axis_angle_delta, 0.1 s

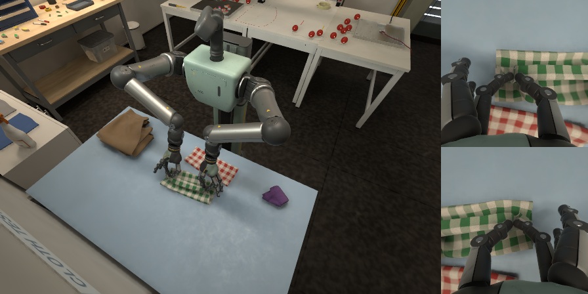R 529 -9 861, 49 4 -87, 11 -99 2, 0, tips 0 -12 146, 23 80 144, 0 5 148, -23 80 144. L 496 189 863, 48 6 -88, 10 -99 -2, 1, tips 0 10 146, 23 -80 144, 0 -9 147, -23 -80 144. Base. Camera 874 486 1824, -52 -30 -80, -49 87 0

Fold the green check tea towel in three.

right position: -0.8 0.0 -1.3; rotation: -0.39 -0.85 -0.35 2.3; thumb: 0.0 0.9 -0.3; index: 0.0 0.0 0.0; middle: 0.0 -1.2 -0.5; ring: 0.0 -0.1 -0.1
left position: -1.0 -0.1 -1.5; rotation: 0.51 -0.78 0.36 3.0; gripper: 0.0; thumb: 0.0 -0.9 -0.4; index: 0.0 0.1 0.0; middle: 0.0 1.2 -0.5; ring: 0.0 -0.1 0.0
base: 0.0 0.0 0.0
